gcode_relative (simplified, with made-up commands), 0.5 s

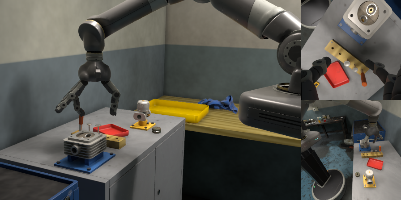R 655 273 136, -6 4 -100, 51 86 0, 86, tips 0 -63 176, 30 125 157, 0 47 176, -30 124 157. Camera -292 917 436, 70 -68 -22, -69 -72 2

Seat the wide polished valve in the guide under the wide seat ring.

G91 G1 X21.0 Y-23.5 Z-20.7 A-1.7 B-2.7 C6.7 S48.0
M100 (thumb) 0.0 15.5 -8.0
M100 (middle) 0.0 -17.3 -11.6
